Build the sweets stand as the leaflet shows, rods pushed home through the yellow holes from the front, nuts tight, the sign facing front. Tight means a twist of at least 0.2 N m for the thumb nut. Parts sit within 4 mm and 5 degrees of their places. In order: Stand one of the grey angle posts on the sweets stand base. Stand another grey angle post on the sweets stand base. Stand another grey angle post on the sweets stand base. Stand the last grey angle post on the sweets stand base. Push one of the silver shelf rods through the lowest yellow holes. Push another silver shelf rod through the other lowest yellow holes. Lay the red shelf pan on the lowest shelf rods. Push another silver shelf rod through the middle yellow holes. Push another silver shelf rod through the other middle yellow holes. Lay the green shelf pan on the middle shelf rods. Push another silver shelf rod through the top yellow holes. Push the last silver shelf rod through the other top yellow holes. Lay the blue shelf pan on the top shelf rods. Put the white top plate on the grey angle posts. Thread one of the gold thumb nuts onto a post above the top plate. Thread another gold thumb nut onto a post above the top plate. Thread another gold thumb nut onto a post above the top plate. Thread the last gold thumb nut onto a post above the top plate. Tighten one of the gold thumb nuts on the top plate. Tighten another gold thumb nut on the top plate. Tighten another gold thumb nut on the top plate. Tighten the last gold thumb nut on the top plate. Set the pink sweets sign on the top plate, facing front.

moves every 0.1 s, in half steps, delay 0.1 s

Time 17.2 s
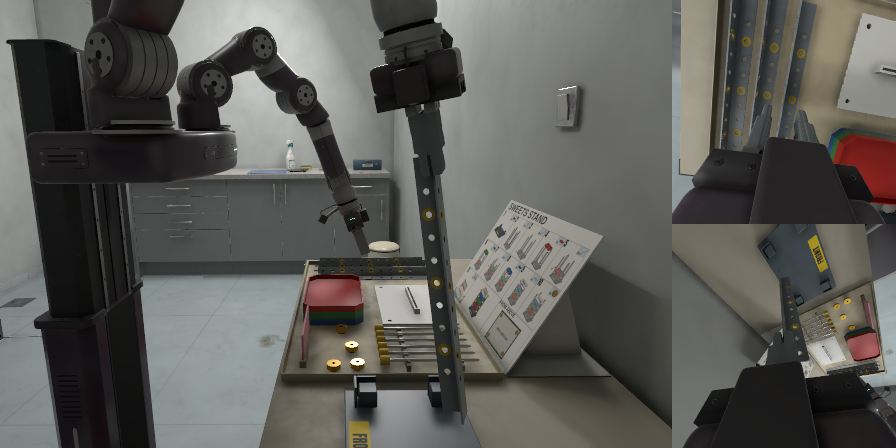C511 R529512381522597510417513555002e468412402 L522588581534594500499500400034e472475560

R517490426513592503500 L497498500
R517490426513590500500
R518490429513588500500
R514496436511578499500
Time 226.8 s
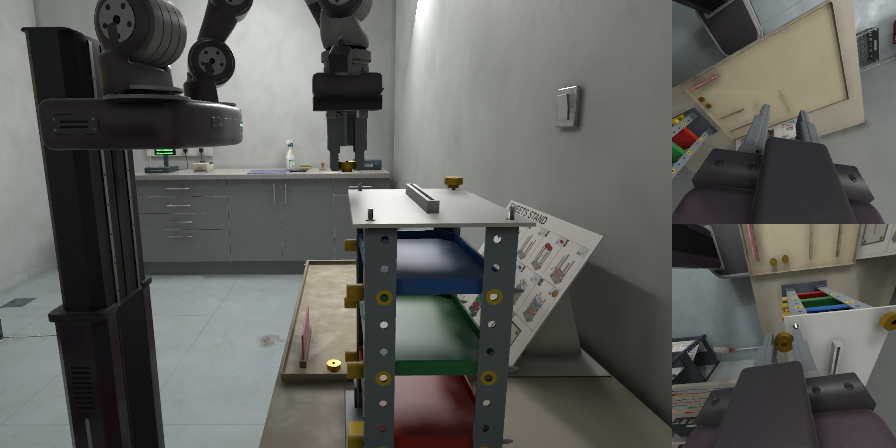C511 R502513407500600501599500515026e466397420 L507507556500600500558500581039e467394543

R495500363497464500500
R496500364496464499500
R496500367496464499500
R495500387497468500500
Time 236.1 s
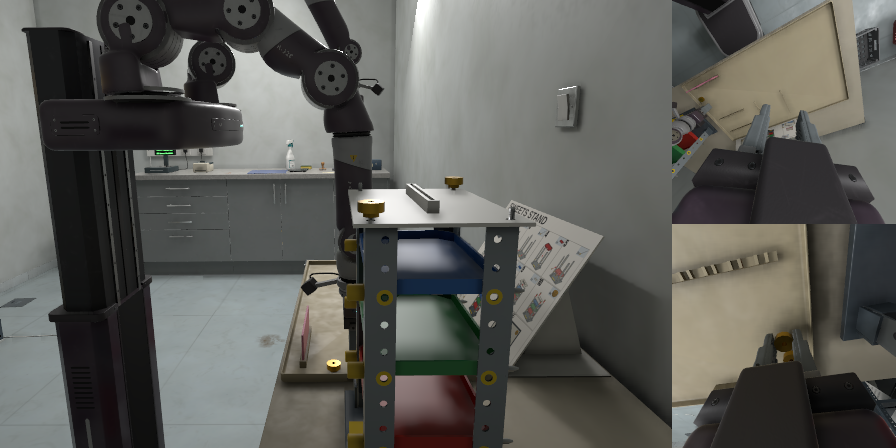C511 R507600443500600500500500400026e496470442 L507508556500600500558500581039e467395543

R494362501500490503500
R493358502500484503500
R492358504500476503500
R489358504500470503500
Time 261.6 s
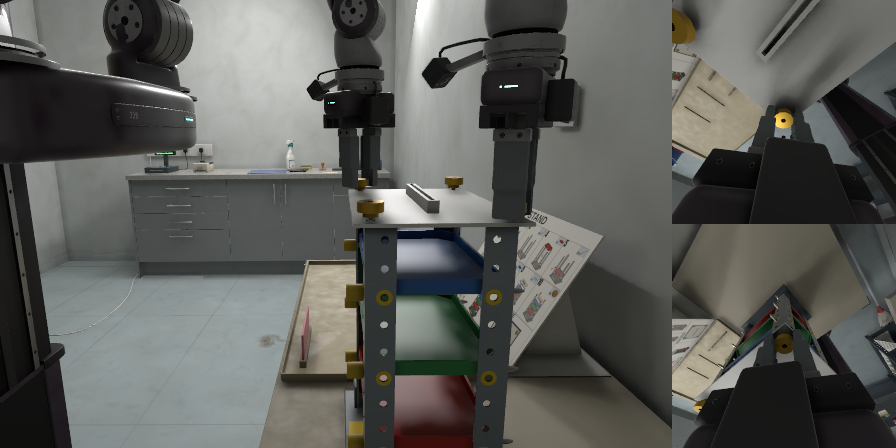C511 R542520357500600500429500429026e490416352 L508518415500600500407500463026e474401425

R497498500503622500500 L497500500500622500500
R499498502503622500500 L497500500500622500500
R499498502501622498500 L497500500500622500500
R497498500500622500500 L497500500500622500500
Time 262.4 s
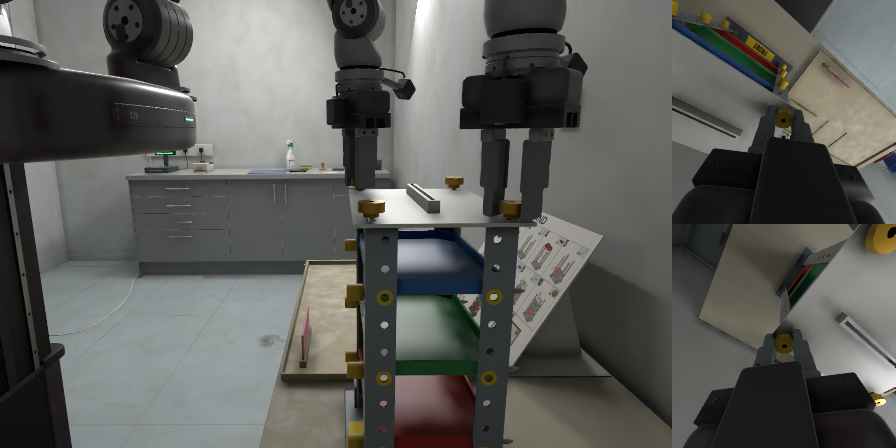C511 R542520357500600500434500575026e490416352 L508518415500600500469500595026e474401425

R497498500500504500500
R497498500
R497498500500492500510 L497500500500492500510
R497498500500450500508 L497500500500450500509
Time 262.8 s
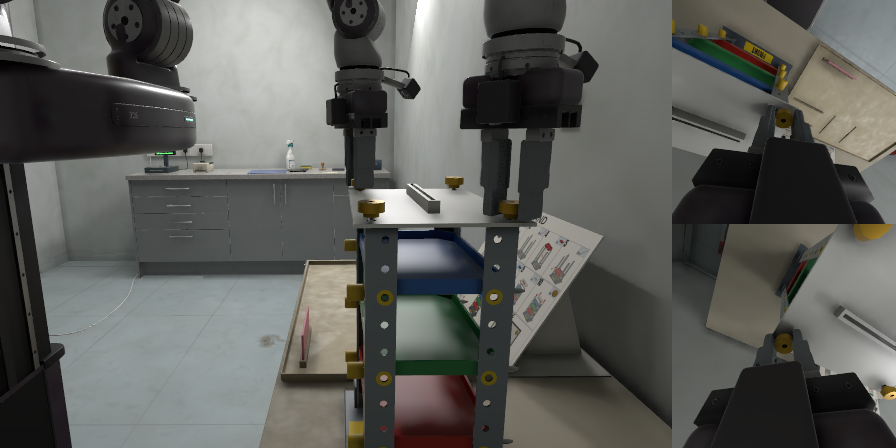C511 R542520357500600500434500575036e490416352 L508518415500600500469500595034e474401425

R497498500498406499500 L497498500500404500500
R497498500498384499500 L499498502500382500500
R497498500500380500500 L497498500500380500500
R497498500500378500500 L497498500500380500500
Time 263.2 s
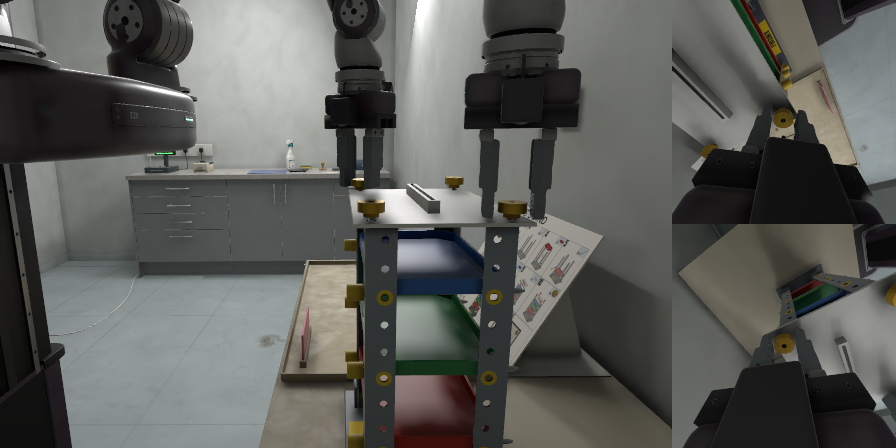C511 R542520357500600500400500508034e490416352 L508519415500600500412500547035e474401425

R498498499498378499500 L497498500501378498500
R497498500498378499500 L497498500501378498500
R497498500500380500500 L497498500500378500500
R497498500500380500500 L498498499500378500500
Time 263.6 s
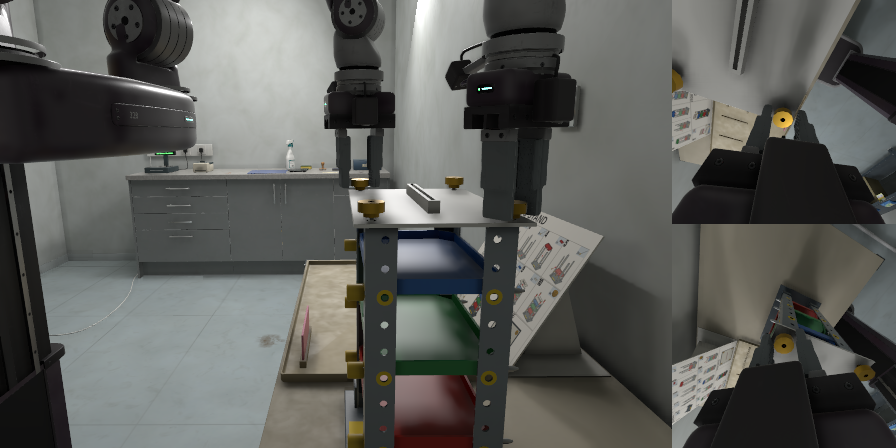C511 R542520357500600500431500428034e489416352 L508518415500600501408500460035e474401425

R497500500498378499500 L498500499500380500500
R497500500498378499500 L497500500498380499500
R497498500498378499500 L499498502498378499500
R497498500498378499500 L497498500500378500500
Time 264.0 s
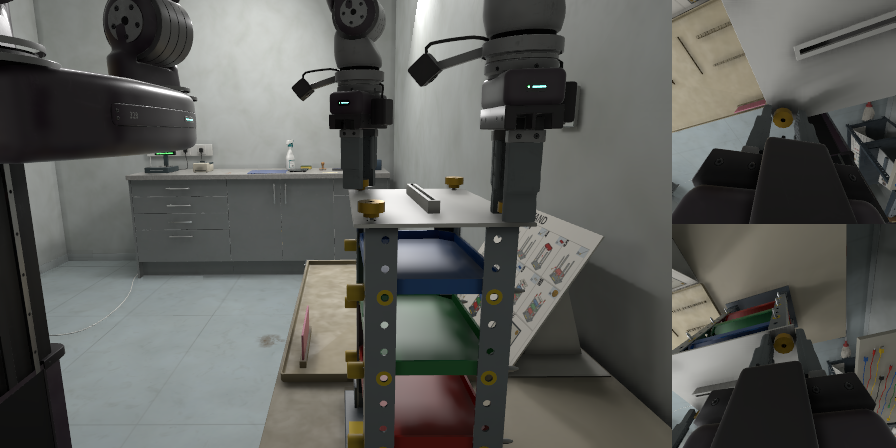C511 R542520357500600501513500401034e489416352 L508518415500600500473500404035e474401425

R497498500498378499500 L497498500500378500500
R497498500497380500500 L497498500500380500500
R498498499497380500500 L497498500500378500500
R499498502500378500500 L497500500501378498500
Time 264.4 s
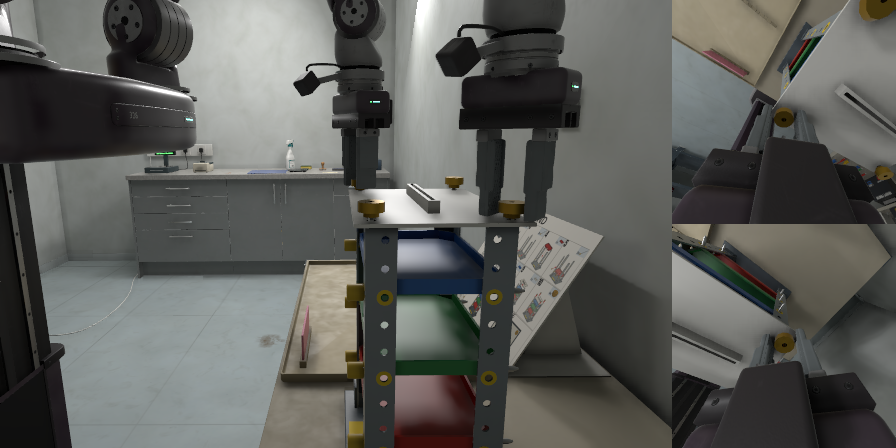C511 R542520357500600500585500448034e489417352 L508518415499600500558501418035e474401425

R499498502500378500500 L497500500501380498500
R497498500498380499500 L498498499498380499500
R497498500498380499500 L497498500498378499500
R497498500498378499500 L499498502501378498500
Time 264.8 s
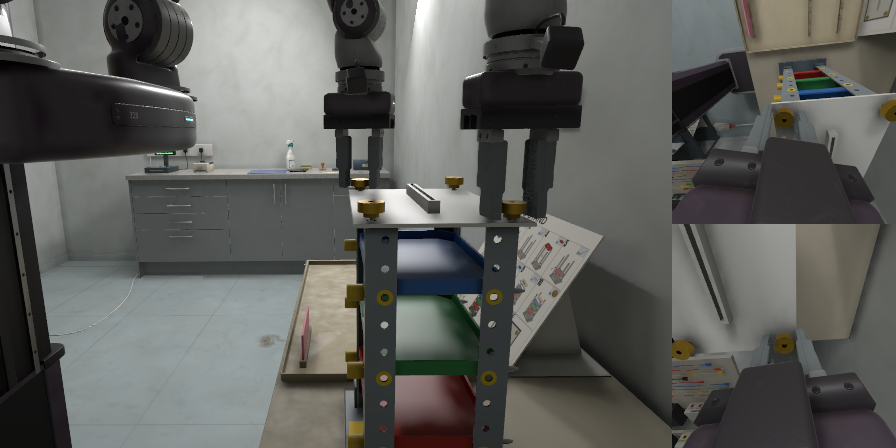C511 R542520357500600500594500533034e490417352 L508519415500600500600500493035e473401425

R497498500498378499500 L497498500501378498500
R497498500500378500500 L497498500500380500500
R498498499500388500500 L497498500498388499500
R498498499501428498500 L498498499501428498500
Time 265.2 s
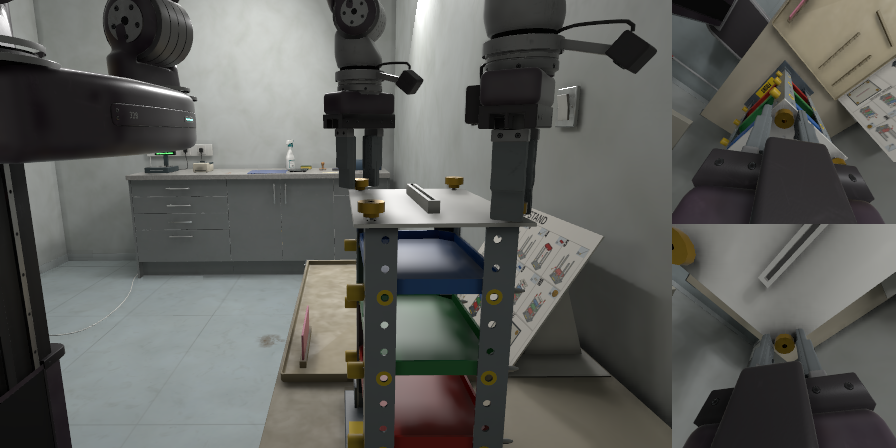C511 R542520357500600500535500594034e490417352 L508518415500600500570500572035e473401425

R497498500501480498487 L497498500501480498487
R497498500500546500500 L497498500500544500500
R497498500500596500500 L497498500500594500500
R497498500500618500500 L497498500500618500500
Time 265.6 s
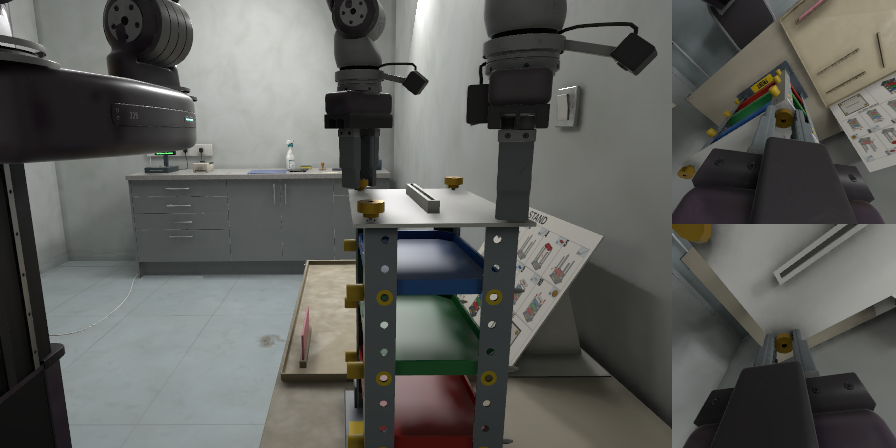C511 R542520357500600500555500583026e489417352 L508518415500600501583500555026e473401425

R497498500500622500494 L497498500499622502493
R497498500502622501500 L497498500499622502504
R497498500502620501500 L497500500499622502500
R497498500502620501500 L497500500502622501500
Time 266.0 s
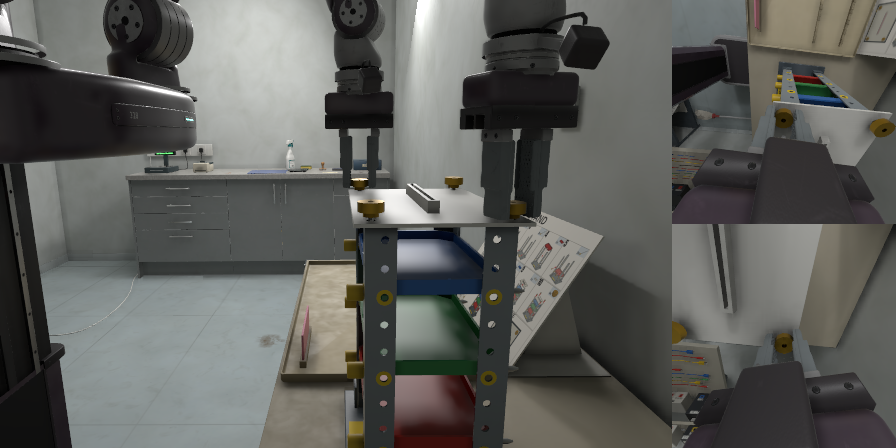C511 R542520357500600500600500509026e489417352 L508518415500600500595500469026e473401425

R497498500500622500500 L497500500502622501500
R497498500500622500500 L497500500502622501500
R497498500500622500500 L497500500500622503500
R499498502503622500500 L497500500500622503500
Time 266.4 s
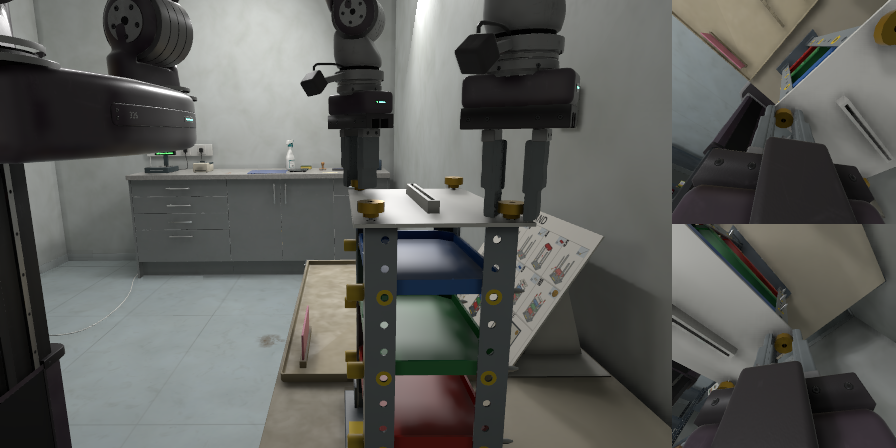C511 R542520357500600500570500429026e489417352 L508519415500600500536500407026e473401425

R499498502503622500500 L497500500502622501500
R497498500502622501500 L497500500500620500500
R497498500502622501500 L497500500500622500500
R497498500502622501500 L497500500500622500500
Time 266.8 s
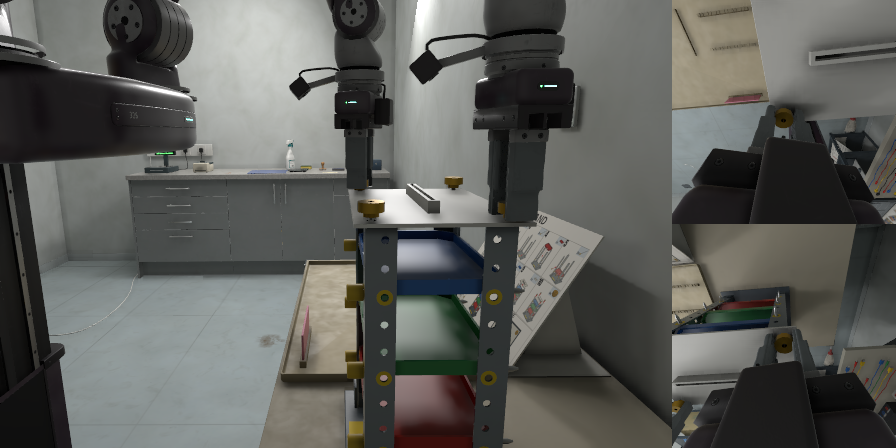C511 R542520357500600500488500401025e489417352 L508519415500600500450500413026e473401425

R497498500500620500500 L497500500500622500500
R497498500501620498500 L497500500500622500500
R497498500501622498500 L497500500502620501500
R498498499503622500500 L497500500502620501500
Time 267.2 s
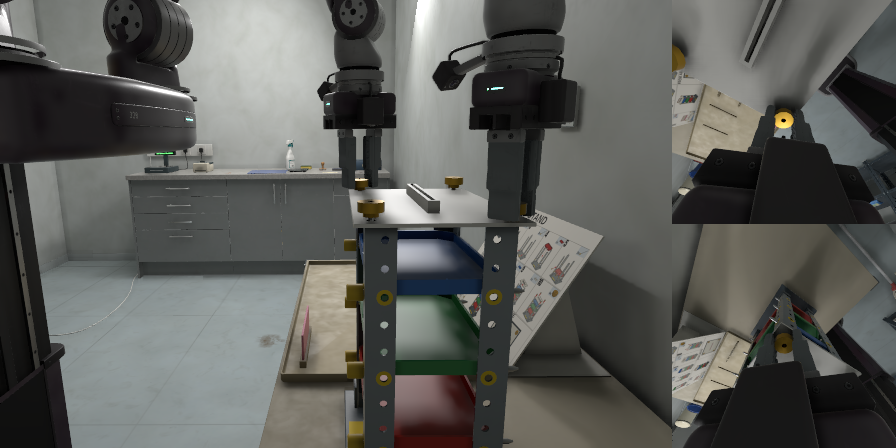C511 R542520357500600500416500446025e489417352 L508519415500600500401500484026e473401425

R500498500503622500500 L497500500499622502500
R499500502501622498500 L497500500499622502500
R497500500500622500500 L496500502500622500500
R497500500500620500500 L496500502500622500500
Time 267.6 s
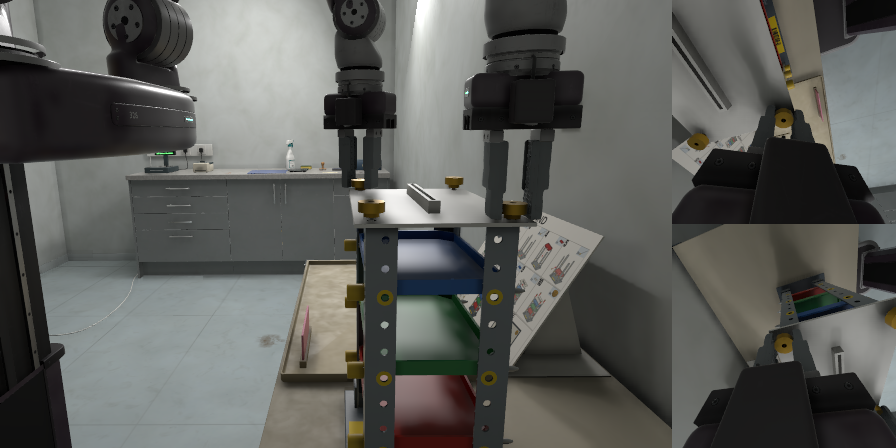C511 R542520357500600500405500532025e490417352 L508519415500600500426500567026e473401425

R497498500500612500500 L497500500502614501500
R497498500501572498500 L497500500502572501500
R497498500501520498510 L497500500500518500510
R499498502500456500500 L497500500500454500508
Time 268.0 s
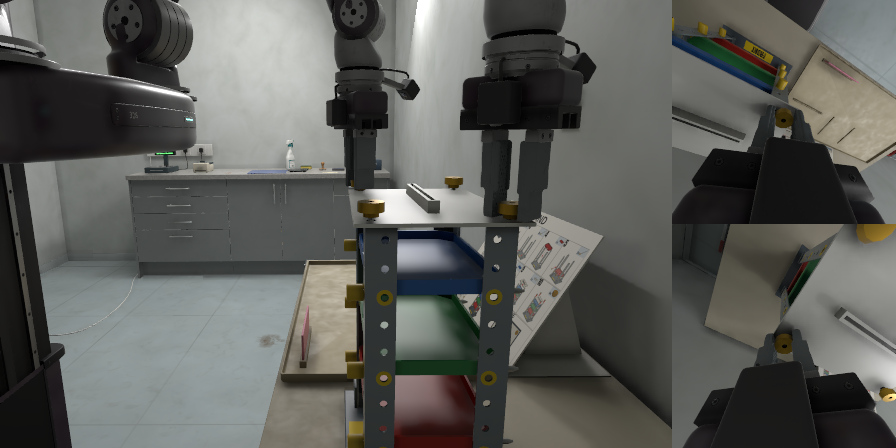C511 R542521357500600500434500575035e489417352 L508519415500600500469500595036e473402425

R499498502498406499500 L499498502500406500500
R497498500498382499500 L499498502500382500500
R497498500500378500500 L497498500501378498500
R498498499500378500500 L497498500501378498500
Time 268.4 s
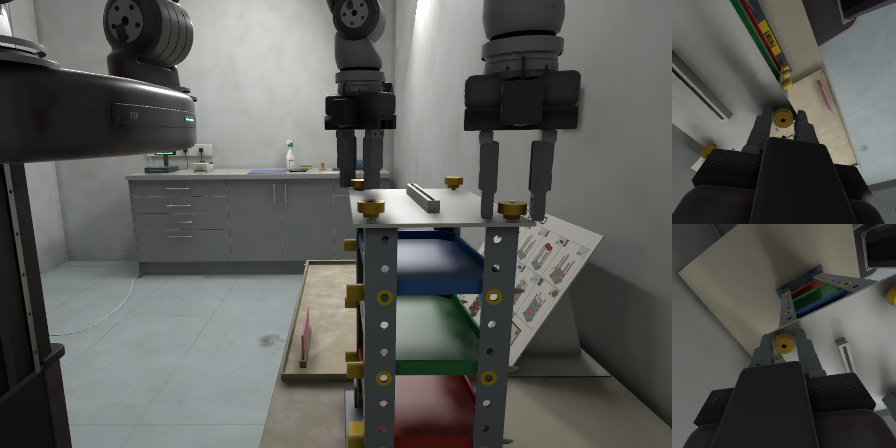C511 R542521358500600500400500508035e489417352 L508519415500600500411500546034e473402425

R498498499500378500500 L498498499500380500500
R497498500498378499500 L498498499500378500500
R497498500498380499500 L497498500500378500500
R497498500500380500500 L497498500500378500500
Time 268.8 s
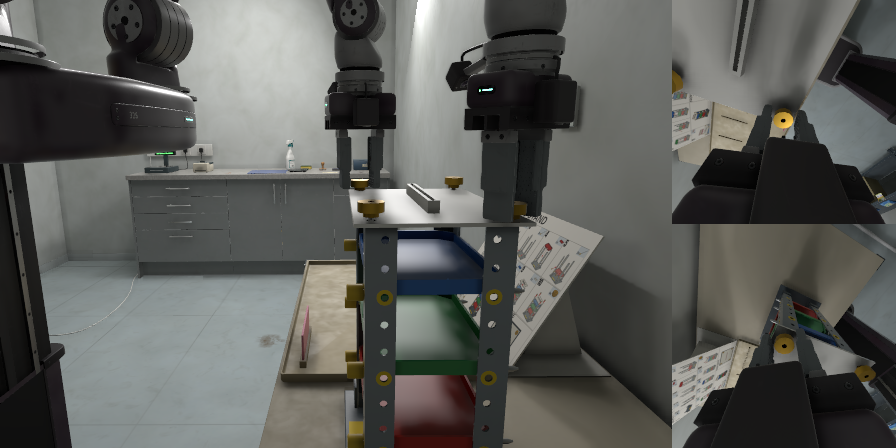C511 R542521357500600500431500427035e489417352 L508519415500600501408500460034e473402425

R497498500500378500500 L497498500500380500500
R497498500498378499500 L497498500500380500500
R497498500498378499500 L497498500500378497500
R497498500498378499500 L500498500500378497500
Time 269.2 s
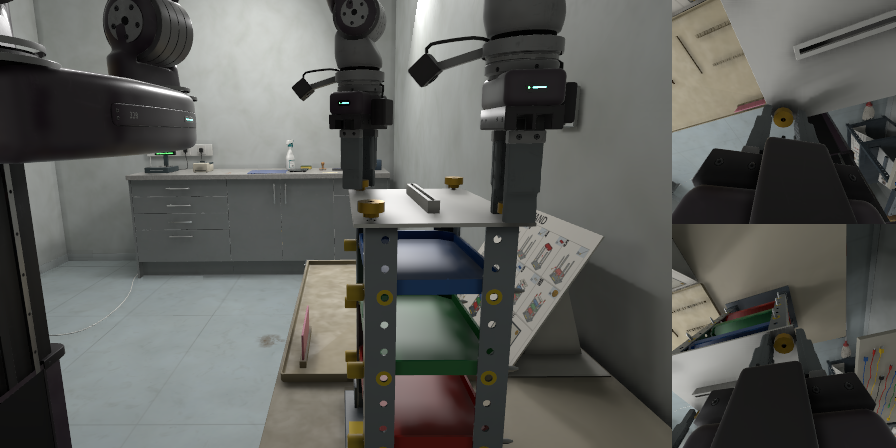C511 R542521357500600500513500401035e489417352 L508519415500600500473500404034e473402425

R497498500498378499500 L498500499500378500500
R497498500498380499500e502504501 L497500500500378500500e510498498
R500498500498380499500 L497498500500378500500
R498500499498378499500 L497498500498380499500
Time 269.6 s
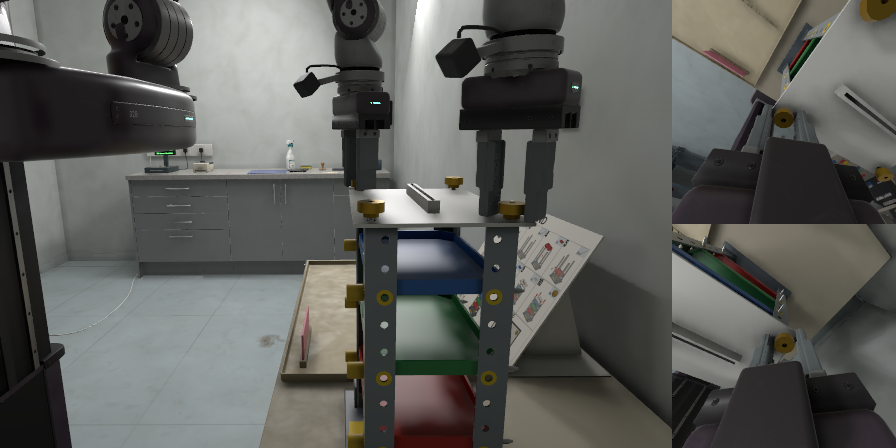C511 R542520357501600500585500447035e489417352 L508519415500600501558501418034e474401425

R496500499497378500500 L497500500498380499500
R496498502497380500500 L497498500500378500500
R496498502500380500500 L497498500500378500500
R497498500500378500500 L497498500501378498500
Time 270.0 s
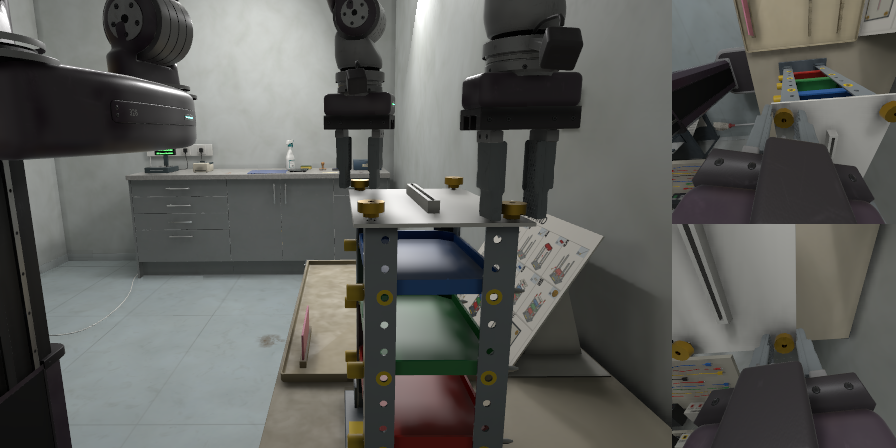C511 R542521358500600500594500533035e489417352 L508519415499600500600501494034e474401425

R498498499498378499500 L497498500501380498500
R497498500498378499500 L497498500500380500500
R497498500500386500500 L497498500500386500500
R497498500500428500500 L497500500501428498500
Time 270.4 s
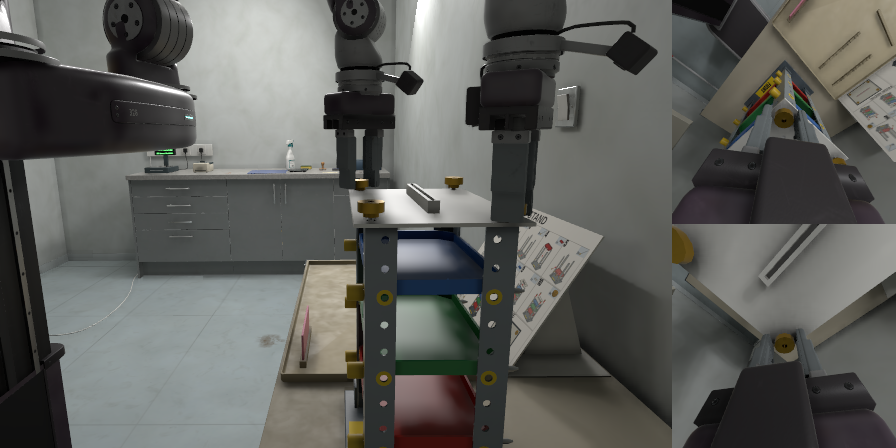C511 R542521357500600500535500594035e489417352 L508519415499600500569500572034e474401425

L497500500501472498500
R497498500501496498500 L497498500
hold
hold
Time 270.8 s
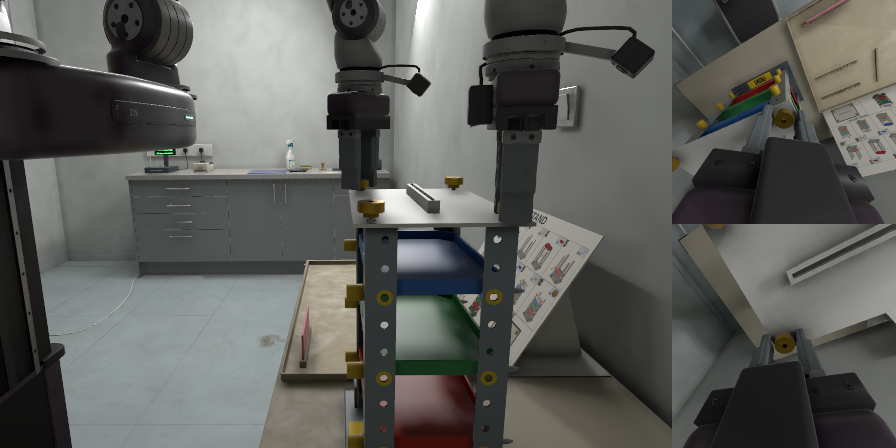C511 R542521357500600501523499597035e489417351 L508519415500600501560500580034e474401425

R497498500500550500487 L497500500500550500487
R497498500500600500500 L497500500500600500500
R497498500500620500500 L497500500499622502500
R497498500502622501500 L497500500499622502500
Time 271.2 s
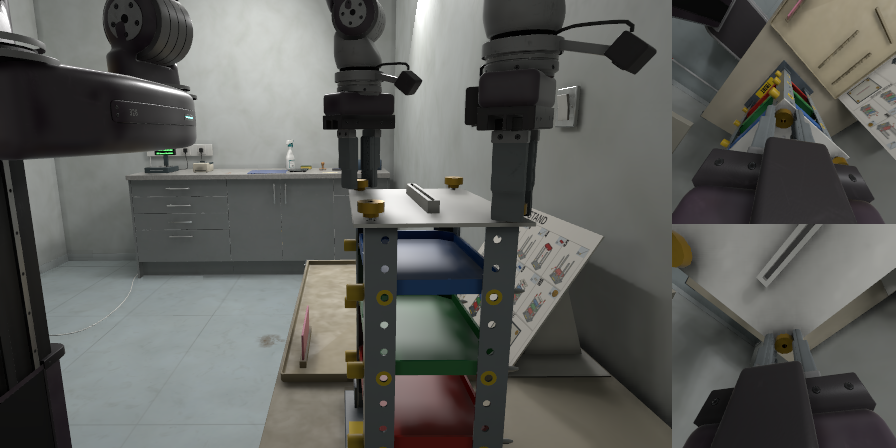C511 R542521357500600500572500569026e489417352 L508519415500600501594500535026e474401425

R499498502502622501493 L497498500500622500494
R500498500502622501504 L497498500500622500500
R497498500500620500500 L497498500500620500500
R497500500500622500500 L497500500499620502500
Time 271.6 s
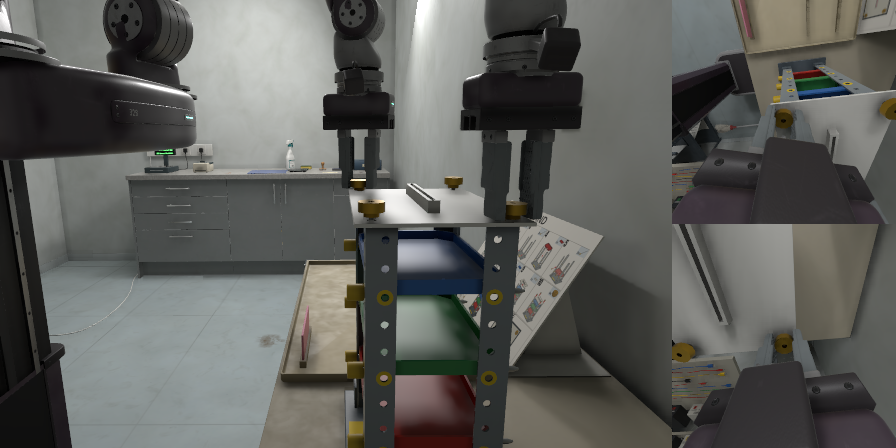C511 R542521357500600500599500487026e489417352 L508519415500600500586500449026e474401425

R497500500502622501500 L497500500502622501500
R497500500503622500500 L497500500502622501500
R497500500503622500500 L497500500502622501500
R497500500502622501500 L497500500502622501500
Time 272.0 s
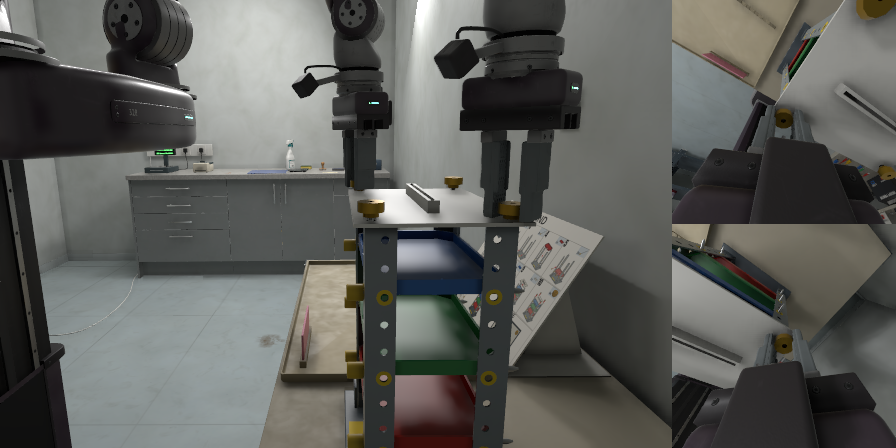C511 R542521357501600500552500415026e489417352 L508519415500600500515500401026e474401425

R497500500502620501500 L497500500502622501500
R497500500502620501500 L497500500502622501500
R497500500503622500500 L497500500502622501500
R497500500503622500500 L499500502500622500500
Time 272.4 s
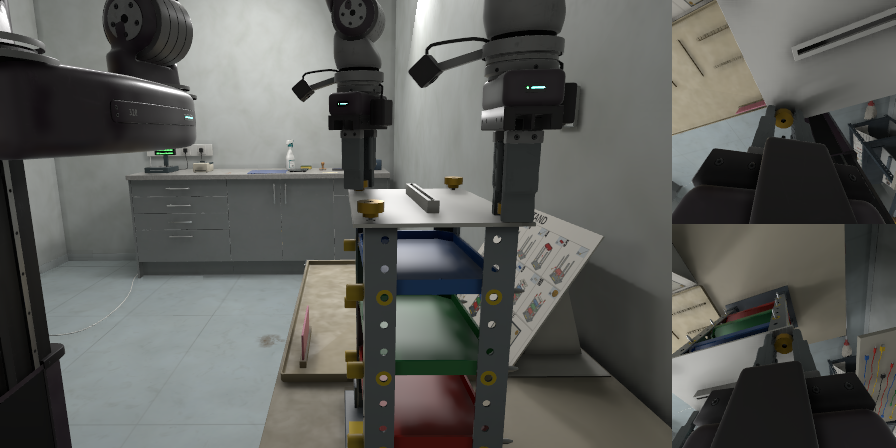C511 R542521357500600500467500406026e489417352 L508519415500600501432501427026e474401425

R497500500503622500500 L499500502499620502500
R499500502502622501500 L497500500500620500500
R499500502502622501500 L497500500500622500500
R497500500501622498500 L497500500500622500500
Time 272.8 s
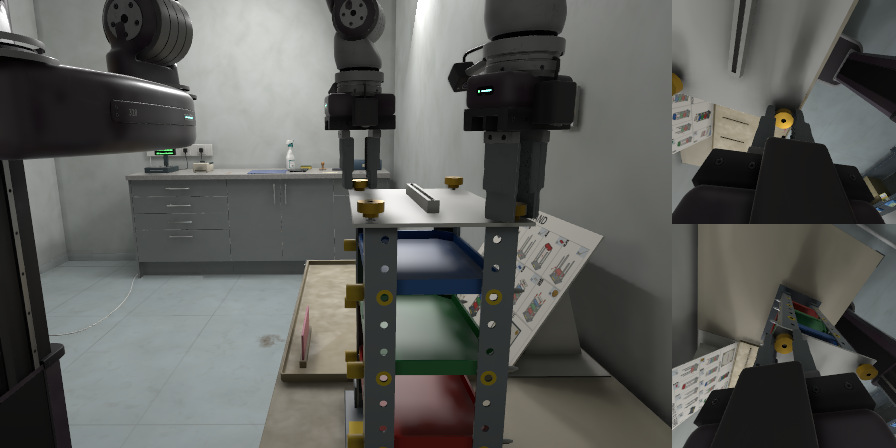C511 R542521358499600500406500467026e490418352 L508519415500600500400500506026e474401425

R497500500501622498500 L497500500502622501500
R498500499500620500500 L497500500502622501500
R498500499500620500500 L498500499500620500500
R497500500500614500500 L497500500499612502500
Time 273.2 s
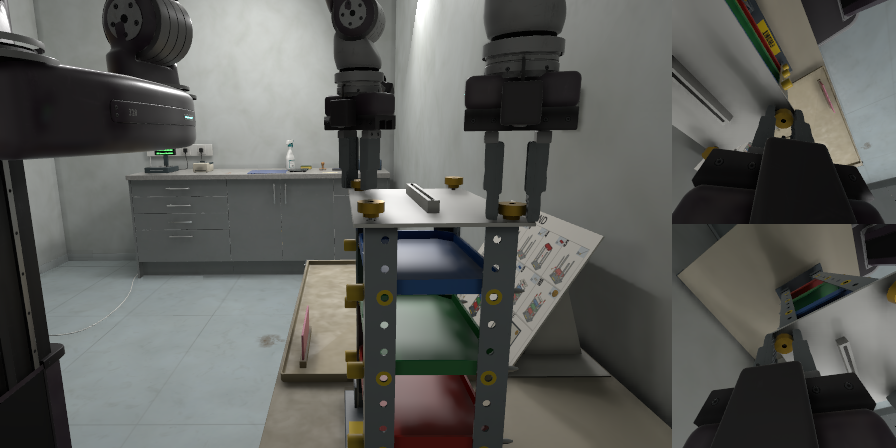C511 R542521357500600500414500552026e489417352 L508519415500600501442500581026e474401425

R497500500500572500500 L497500500500572500500
R499500502500520500510 L499500502500520500510
R499500502500456500508 L499498502500456500508
R497498500501404498500 L498498499500406500500
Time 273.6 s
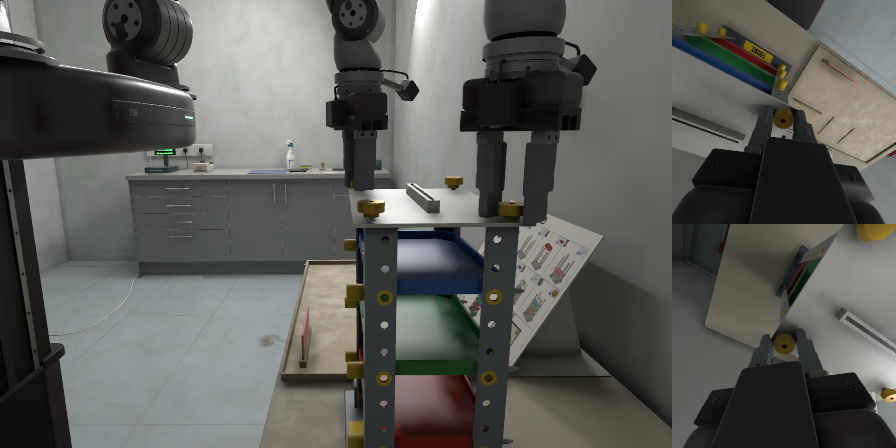C511 R542521358500600500426500567034e490418352 L508519415500600500458500591034e474402425

R497498500501382498500 L498498499500382500500
R498498499498378499500 L497498500500378500500
R498498499498378499500 L497498500501378498500
R497498500498378499500 L497498500501378498500
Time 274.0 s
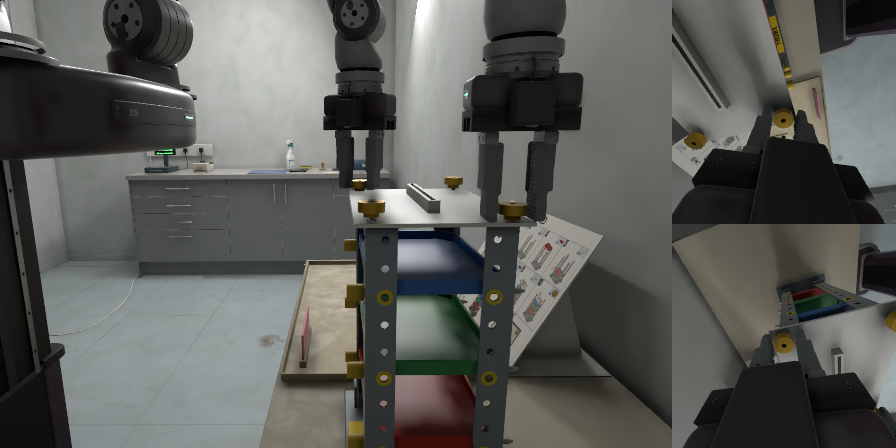C511 R542521357500600500401500486034e489417352 L508519415500600500403500526034e474401425

R497498500498378499500 L497500500500378500500
R497498500500378500500 L497500500500378500500
R497498500500378500500 L497498500500380500500
R498498499498380499500 L498498499498380499500
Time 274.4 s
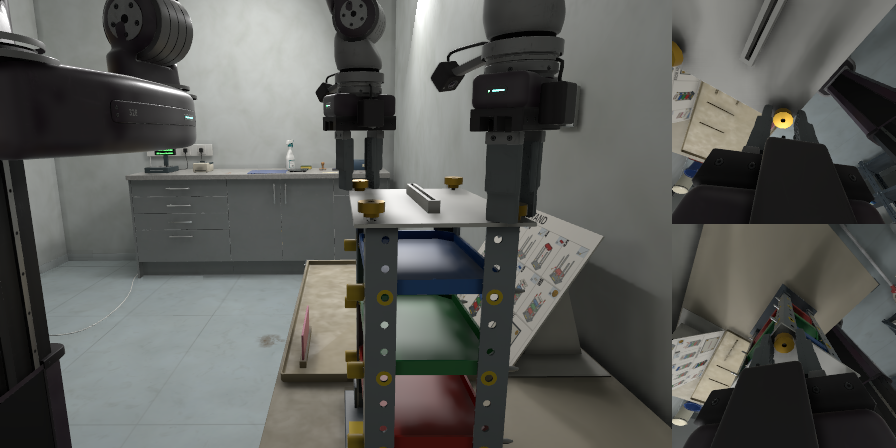C511 R542521357500600501449501414034e489417352 L508519415500600500419500441034e474402425

R497498500498380499500 L498498499500378497500
R497498500498378499500 L497498500500378500500
R497498500498378499500 L497498500500378500500
R497500500497378500500 L499498502500378500500
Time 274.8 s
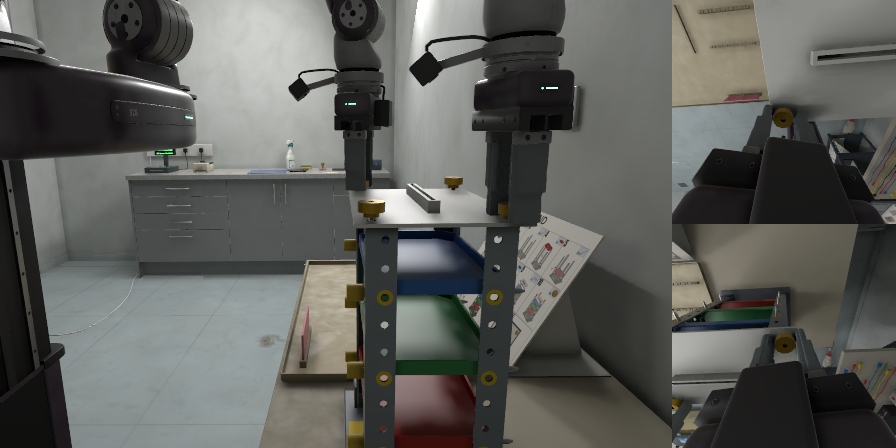C511 R542521357501600500535500406034e489417351 L508519415500600500495500400034e474402425

R497500500497378500500 L499498502500380500500
R497498500500378500500 L497498500500380500500
R497498500500380500500 L498500499500378497500
R498498499498380499500 L498498499500378497500
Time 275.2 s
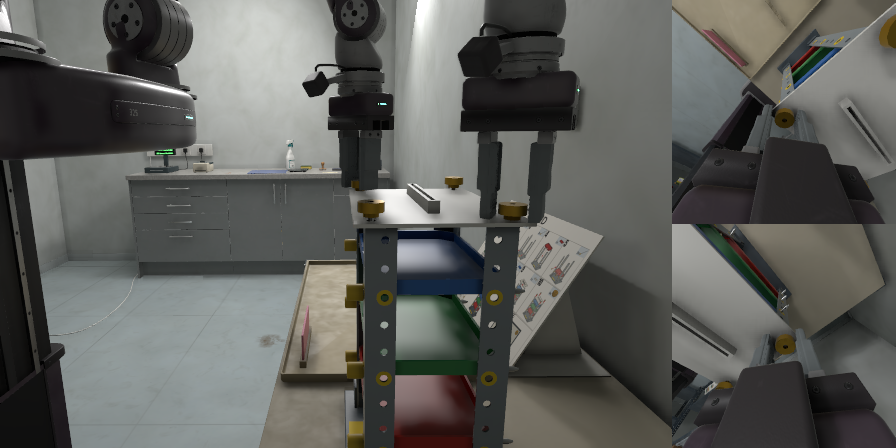C511 R542521357500600501595500468034e489417351 L508519415500600500574500433034e474402425

R497498500498378499500 L497498500500380500500
R497498500498378499500 L497498500500378500500
R497498500498380499500 L497500500500378500500
R497498500498380499500 L497498500500380497500
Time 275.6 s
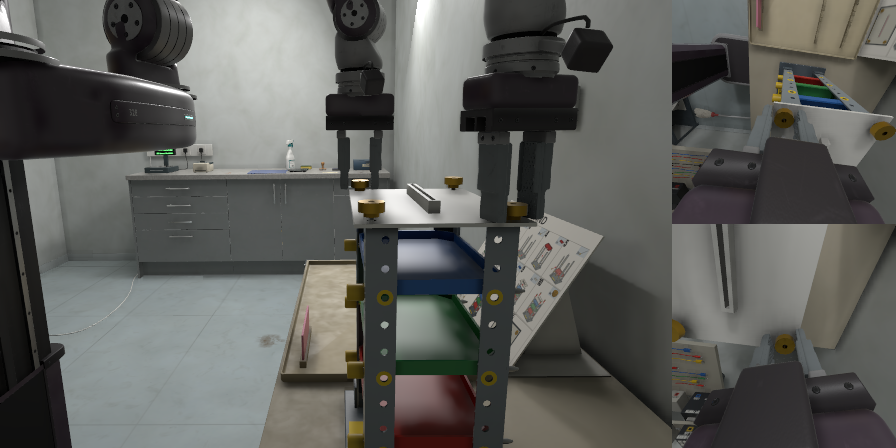C511 R542521357500600500585500553034e489417352 L508519415499600500599501516034e474402425

R497498500500378500500 L497498500501380498500
R497498500500386500500 L497498500500386500500
R498498499500428500500 L497500500500428500500
R499498502501480498488 L497498500500480500488
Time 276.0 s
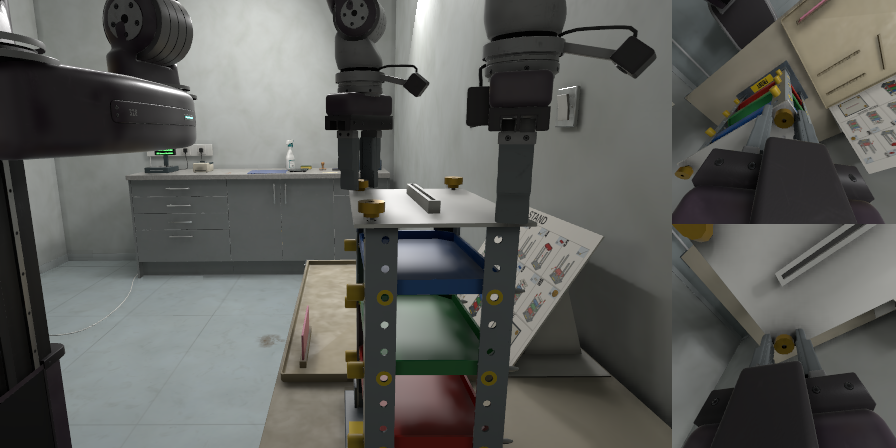C511 R542521357500600500526500597034e489418352 L508519415499600500562500579034e474402425

R497498500501544498500 L497498500500544500500
R497498500500594500500 L497498500500594500500
R497500500500616500500 L497498500500616500500
R497500500500620500500 L497498500500620500495
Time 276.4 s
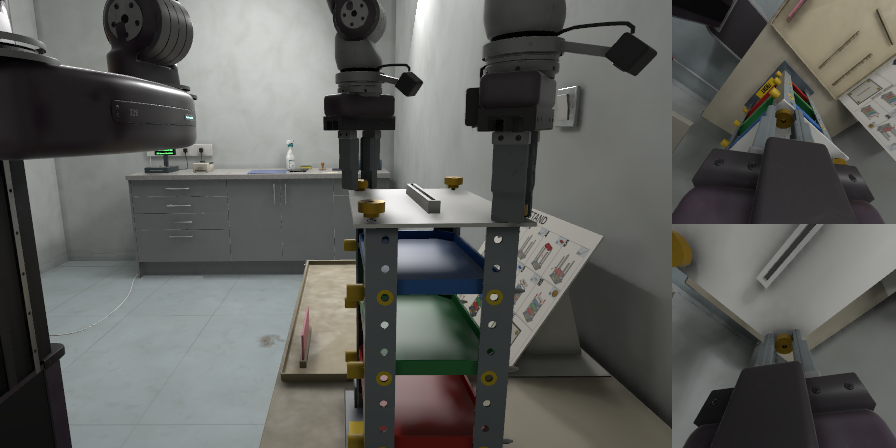C511 R542521357500600500572500570025e489417352 L508519415500600501593500536025e474402425

R497500500502620501500 L497498500500620500500
R497500500502620501495 L498498499499620502500
R497500500502620501500 L498498499499620502500
R497500500502618501500 L497498500499618502500
